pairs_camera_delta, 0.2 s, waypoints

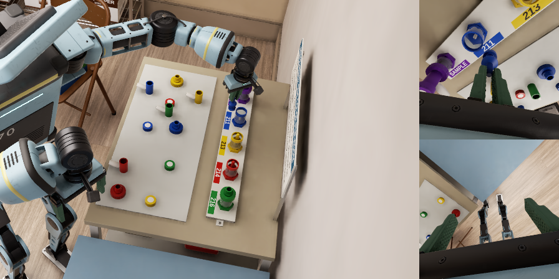R -311 151 1284, -11 64 76, -68 51 -53, 110. L 90 -157 1953, -19 53 83, -87 29 -39, 11. Base. Camera 1534, 11 -64 -76

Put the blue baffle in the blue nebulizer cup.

R: position x=+1 y=+0 z=+0 rotation rx=-0.1 ry=+0.0 rz=+0.1 | L: position x=+33 y=+2 z=+11 rotation rx=+0.2 ry=+4.6 rz=+5.4 grip=-3 | base forward=+0 left=+0 turn_left=+0.0
